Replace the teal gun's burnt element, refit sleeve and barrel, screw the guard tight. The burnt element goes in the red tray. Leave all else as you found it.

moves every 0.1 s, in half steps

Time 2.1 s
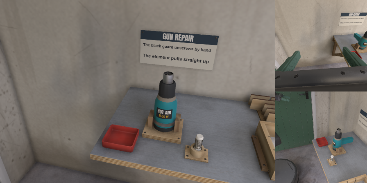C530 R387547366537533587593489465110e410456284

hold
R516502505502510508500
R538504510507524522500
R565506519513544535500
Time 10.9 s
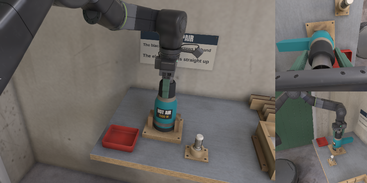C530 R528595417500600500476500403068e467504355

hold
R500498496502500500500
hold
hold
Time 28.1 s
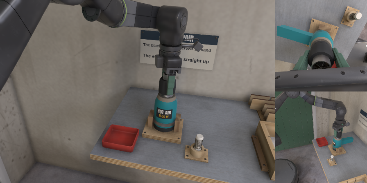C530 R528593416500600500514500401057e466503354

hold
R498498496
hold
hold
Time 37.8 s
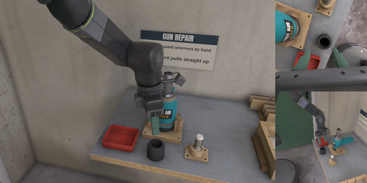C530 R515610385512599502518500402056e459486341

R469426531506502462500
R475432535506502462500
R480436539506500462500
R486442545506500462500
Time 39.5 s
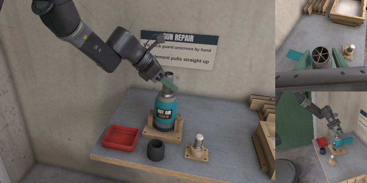C530 R533589417574567511515500401056e453491351

hold
R500498498500500500470
hold
hold
hold
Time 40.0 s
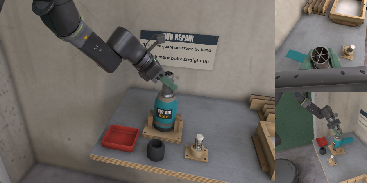C530 R534589417574567511515500401034e454492351

hold
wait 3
R498494498500498500500
R498488498500494500500
R498484498500492500500
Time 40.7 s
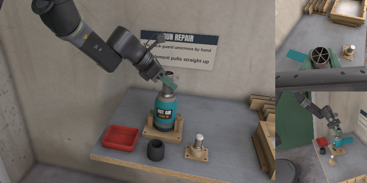C530 R534588417573567513517500401035e454491350

R496482500500490500500
R498474500
R498466498
R498460498
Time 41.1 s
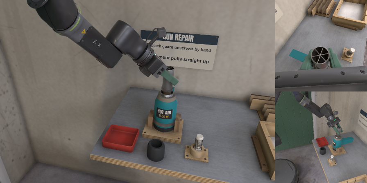C530 R533583417573567516522500402035e453488348

R498458498
R498460498
R498462498
R498462498
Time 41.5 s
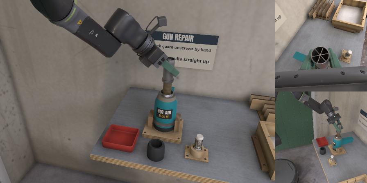C530 R533575418573567516522500402035e450484345

R498466498
R498478496
hold
hold
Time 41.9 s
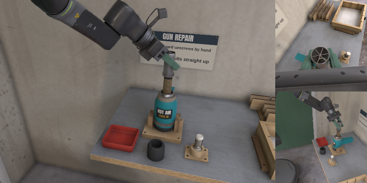C530 R533571417573567516521500402035e449483343

hold
hold
R491492516
R484490537
R476500559
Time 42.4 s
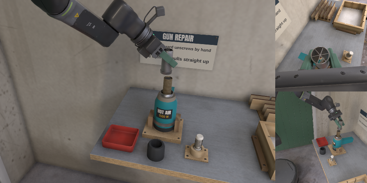C530 R531570423573567516521500402035e448484346

R471518573
R469540575
R471558569502498500500
R474570559
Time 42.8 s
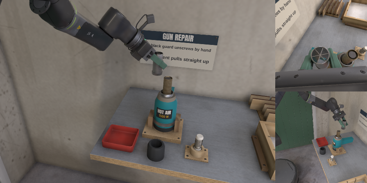C530 R525580439572567516522500402035e447495357

R478576551
R480582547
R482586543
R484588537
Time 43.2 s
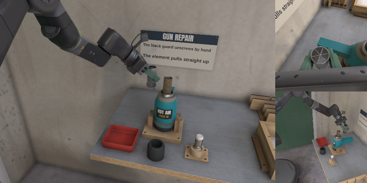C530 R522599449572567516522500402035e447509368

R485588535
R485588531
R487586527
R491576516
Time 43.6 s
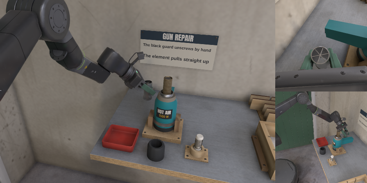C530 R519618456572567516522500402035e447526376

R496562508
R498542502
R498528498
R498518496
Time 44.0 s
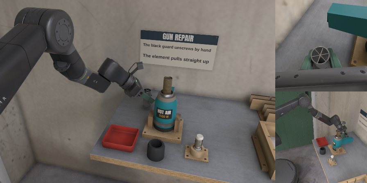C530 R519628457572567517522500402035e448534379

R498510498
R500502498
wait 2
R498498498500500500521
hold
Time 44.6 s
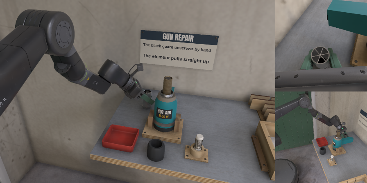C530 R519629457572567517522500402035e448535379

hold
hold
hold
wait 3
R482484493
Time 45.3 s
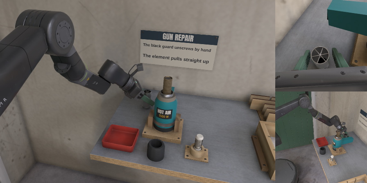C530 R519629457572567517522500402056e448535379

R464468489
R443448484
R433440473500500500495
R438436451
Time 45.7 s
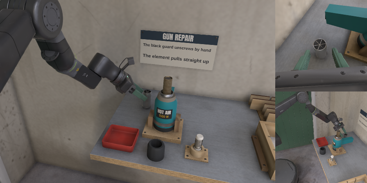C530 R508619453572567517522500403056e442523377

R453436432500502500500
R473436419500506500500
R486438412498506500500
R504438412498506500500
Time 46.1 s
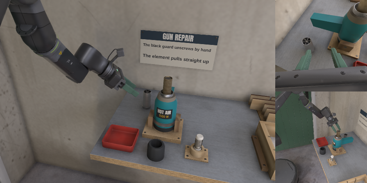C530 R501606437573567515520500402051e438503367

R520434413500506500500
R537436418500506500500
R547440426
R566452443500504500500
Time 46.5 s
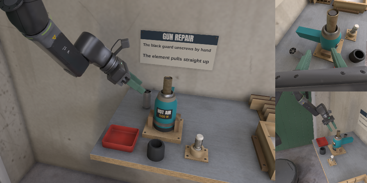C530 R508593420573567513517500401051e441489354

R580466459500504500500
R589488484
R588506502
R572510507
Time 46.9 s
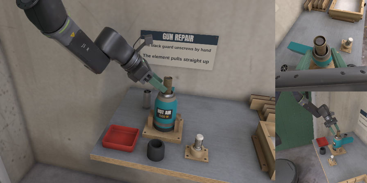C530 R524589416573567512515500401051e450490351

R548506504
R522500501
R508500500
hold
